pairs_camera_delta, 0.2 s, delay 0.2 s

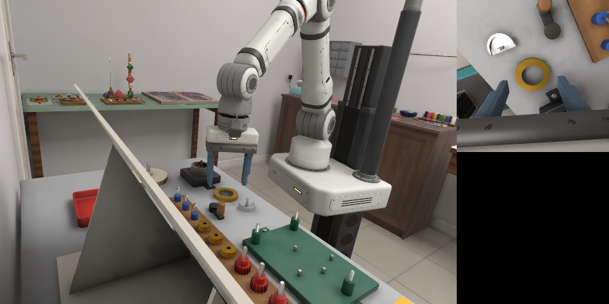R -2 63 678, -10 94 32, -99 -5 -14, 70. Camera 323, 10 -94 -32

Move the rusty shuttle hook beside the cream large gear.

position x=-18 y=-49 z=+13 rotation rx=-9.4 ry=+16.3 rz=+8.9 grip=-44
